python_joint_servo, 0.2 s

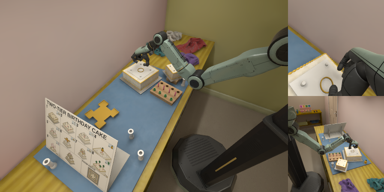R joints -29 34 91 8 -87 -10, 654 379 161, 3 4 -100, 74 67 4, 30, tips 22 22 129, 22 90 131, 8 52 89, -13 48 79. Torso joints 618. Base. Camera -168 654 790, 62 -23 -75, -35 -94 -1
arm.servo_j([-0.511, 0.598, 1.589, 0.148, -1.511, -0.174])
arm.gripper.move(0.030)
arm.move_thumb(0.022, 0.022, 0.129)
arm.move_index(0.022, 0.090, 0.131)
arm.move_middle(0.008, 0.052, 0.089)
arm.move_ring(-0.013, 0.048, 0.079)
torso.move(0.618)
base.move(0.000, 0.000, 0.000)

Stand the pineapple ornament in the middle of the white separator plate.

arm.gripper.move(0.044)
arm.move_thumb(0.023, 0.011, 0.143)
arm.move_index(0.024, 0.105, 0.146)
arm.move_middle(0.007, 0.058, 0.115)
